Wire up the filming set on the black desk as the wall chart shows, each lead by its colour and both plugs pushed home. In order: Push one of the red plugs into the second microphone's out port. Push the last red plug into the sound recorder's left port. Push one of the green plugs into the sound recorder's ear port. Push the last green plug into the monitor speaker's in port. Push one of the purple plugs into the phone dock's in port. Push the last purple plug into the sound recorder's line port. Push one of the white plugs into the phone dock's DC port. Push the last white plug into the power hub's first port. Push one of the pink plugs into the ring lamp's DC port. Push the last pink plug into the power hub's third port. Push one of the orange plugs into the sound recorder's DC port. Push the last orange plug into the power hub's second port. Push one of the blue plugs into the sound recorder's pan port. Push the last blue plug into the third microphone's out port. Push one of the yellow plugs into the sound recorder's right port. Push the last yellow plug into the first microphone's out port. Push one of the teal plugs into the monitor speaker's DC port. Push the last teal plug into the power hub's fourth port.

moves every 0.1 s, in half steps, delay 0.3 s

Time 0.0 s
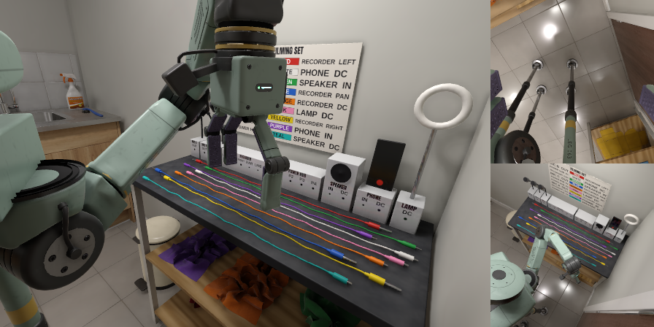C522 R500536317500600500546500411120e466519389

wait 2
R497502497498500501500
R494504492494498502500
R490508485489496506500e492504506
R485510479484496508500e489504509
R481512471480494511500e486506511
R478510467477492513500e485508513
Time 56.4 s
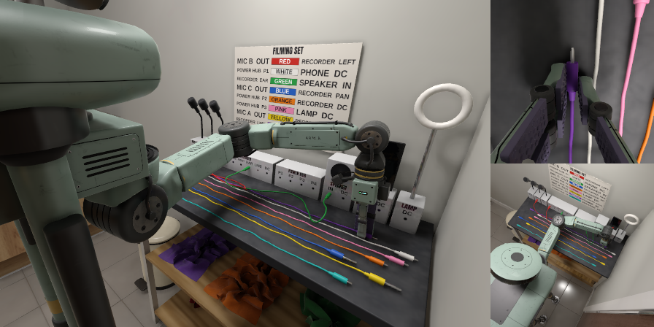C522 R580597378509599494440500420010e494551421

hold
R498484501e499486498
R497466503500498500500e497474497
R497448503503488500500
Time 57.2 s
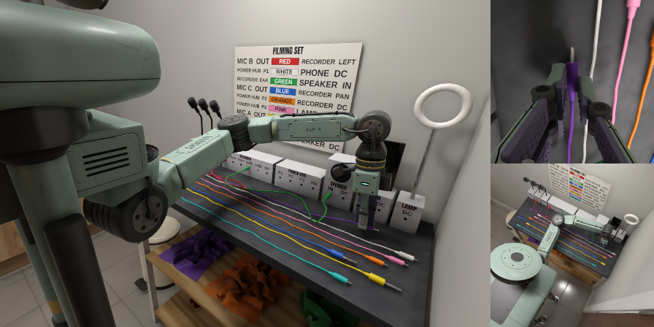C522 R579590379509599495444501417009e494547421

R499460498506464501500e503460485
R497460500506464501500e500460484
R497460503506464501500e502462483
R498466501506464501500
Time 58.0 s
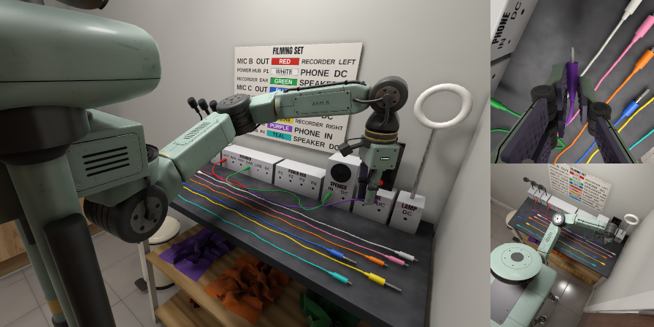C522 R578573379508600506490507401009e495532415

R498514504506464501500e505488491
R498520504506464501500e505490491
R497522503506464501500e505494493
R497526505504462502500e508500494
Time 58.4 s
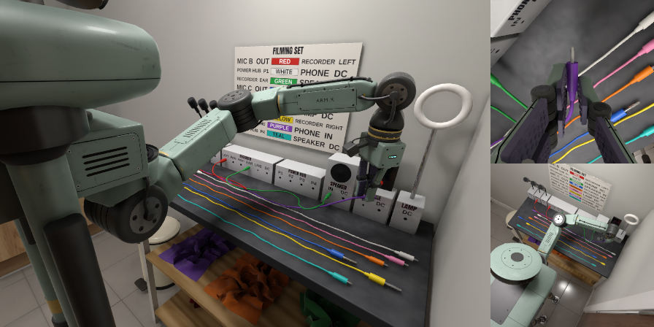C522 R578571379505599512516511402009e496529412

R498526507506464501500
R498526504506464501500
R498524504506464501500
R497526505506464501500
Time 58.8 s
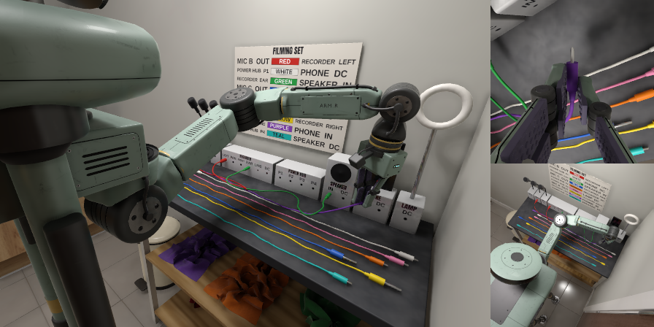C522 R577576381499599517544515412009e497528411

R499528508506464501500
R503532513503470500500e509506495
R507534518503474500500
R508526517503484500500
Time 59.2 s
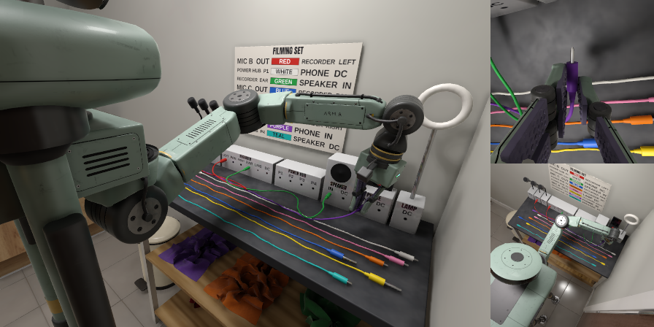C522 R577581381495598520563519425009e499529410

R506516511502492499500
R502508506
hold
R500500500500500500500
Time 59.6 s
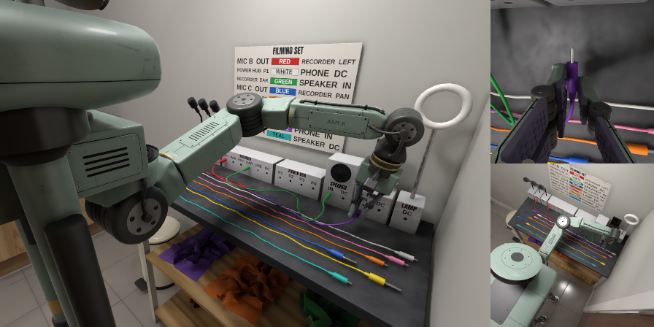C522 R578588385491597521576520438009e501531409

hold
hold
hold
R511500514
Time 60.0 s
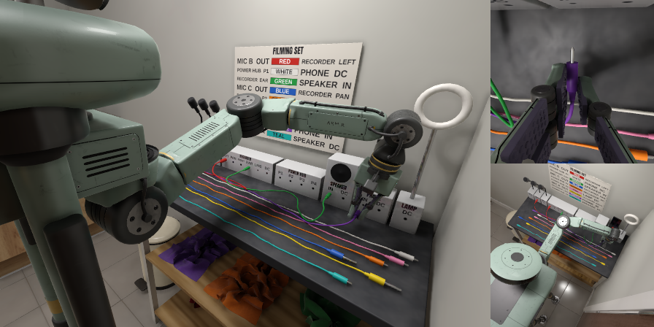C522 R578589385491597521577520439009e501531409

R521500526
R525502531
R520502528
R515500521
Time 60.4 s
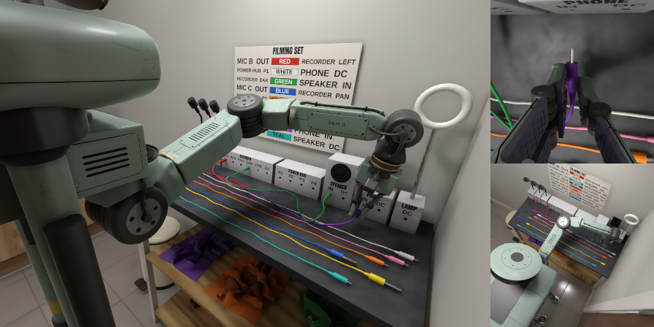C522 R579588387491597521577520439009e501531409

R511498514
R511500514
R513500516e508498494
R516500520e509498492
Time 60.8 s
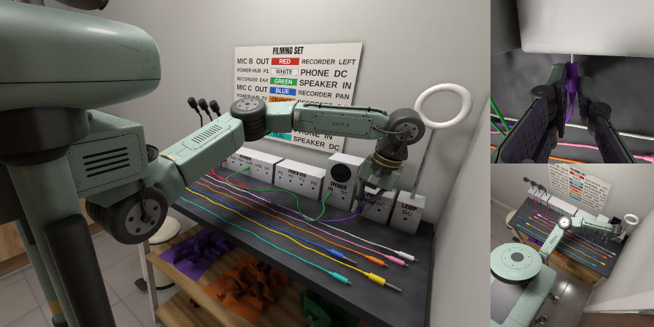C522 R583589392491597521577520439009e503534408

R516502520e508500494
R512502518503500497500
hold
R504500505
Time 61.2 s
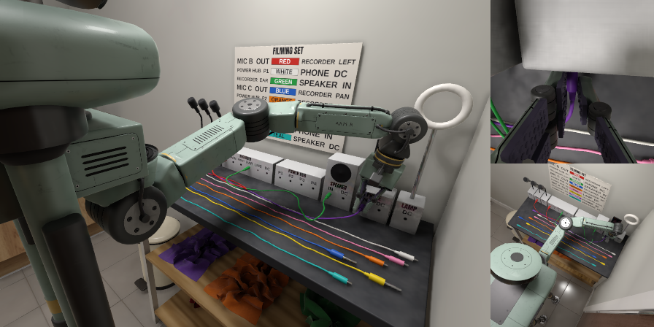C522 R585588394489597520577521439009e505534407

R499500498
hold
hold
hold
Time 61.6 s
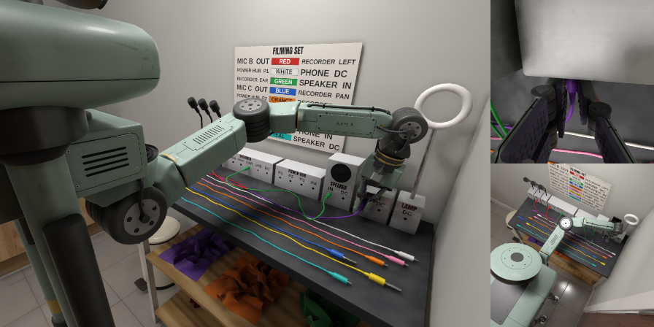C522 R586589395490597521577521439009e505534407

hold
R499500498
hold
R497498497
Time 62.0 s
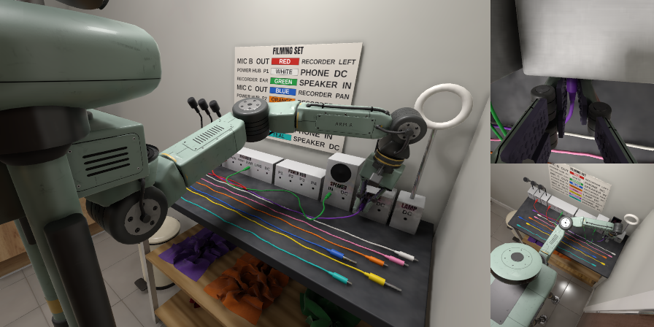C522 R586589395491597521577521439009e505534407

hold
hold
R497498497498500501510
R497498497498500501509
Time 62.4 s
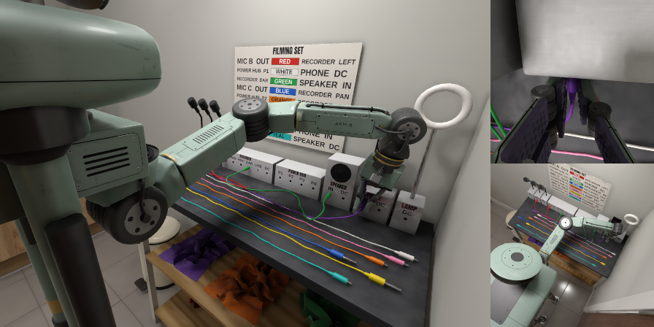C522 R586589395491597521577521439009e505534407

hold
hold
R497492497
R494478489
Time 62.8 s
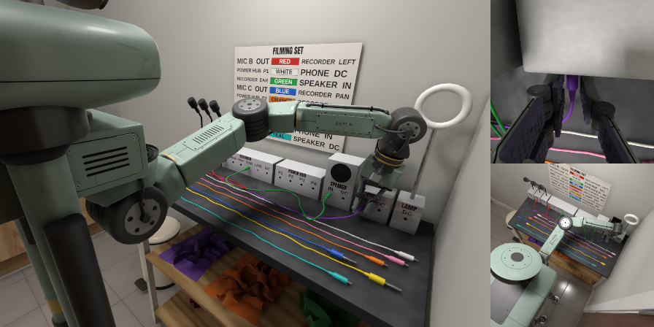C522 R585588394491597521577520439018e505534407

R473464489502492499500
R441460497500478497500
R415464512499470496500e428460538
R405472528499466496500
